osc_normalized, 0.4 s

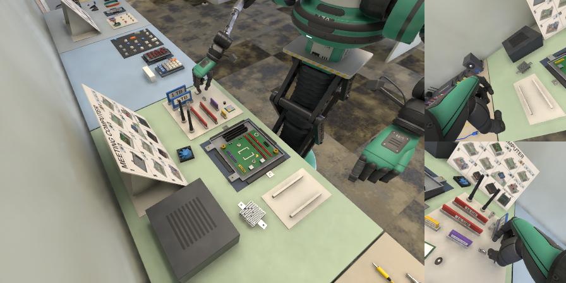R 347 -339 65, 9 -2 -100, 98 -18 10, 8, tips 15 30 124, 15 64 125, 6 44 74, -10 40 66, -21 39 60. L 414 329 214, 1 0 -100, -100 2 -1, 24, tips 17 -20 107, 16 -74 108, 6 -44 74, -10 -40 66, -21 -39 59. Base. Camera 846 295 703, -39 -47 -79, -72 69 -5

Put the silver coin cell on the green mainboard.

[0.002, -0.002, -0.098, 0.018, -0.009, 0.000, 0.82, 0.000, 0.000, 0.000, 0.000, 0.000, 0.000, 0.000, 0.000, 0.000, 0.000, 0.000, 0.000, 0.000, 0.000, 0.000, 0.000, 0.000, 0.000, 0.000, 0.000, 0.000, 0.49, 0.000, 0.000, 0.000, 0.000, 0.000, 0.000, 0.000, 0.000, 0.000, 0.000, 0.000, 0.000, 0.000, 0.000, 0.000, 0.000, 0.000, 0.000]
